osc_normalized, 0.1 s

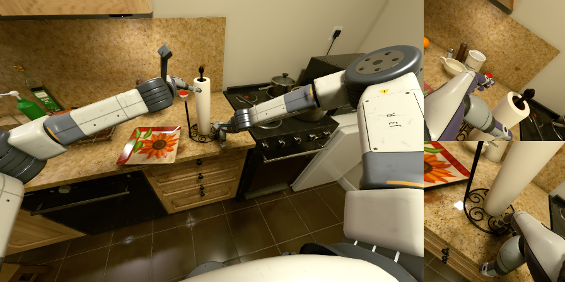R 604 -173 28, 0 18 -98, 99 15 3, 73, tips 15 2 125, 21 91 126, 4 89 124, -12 92 122, -28 93 108. L 673 -64 291, 49 -78 -39, -85 -53 0, 96, tips 15 9 124, 21 -102 126, 4 -104 125, -12 -104 122, -28 -102 103. Base. Head -14 45. Camera 127 -20 523, 69 -17 -70, -25 -97 0

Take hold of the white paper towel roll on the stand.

[0.000, 0.000, 0.000, 0.000, 0.000, 0.000, -0.57, 0.000, 0.000, 0.000, 0.000, 0.000, 0.000, 0.000, 0.004, 0.007, 0.000, 0.000, 0.000, 0.000, 0.000, 0.000, 0.018, -0.032, -0.007, 0.000, 0.000, 0.000, -0.87, 0.000, -0.032, 0.004, -0.001, 0.024, 0.002, 0.000, 0.034, 0.000, 0.000, 0.031, 0.000, 0.000, 0.007, 0.006, 0.000, 0.000, 0.000, 0.000, 0.000]
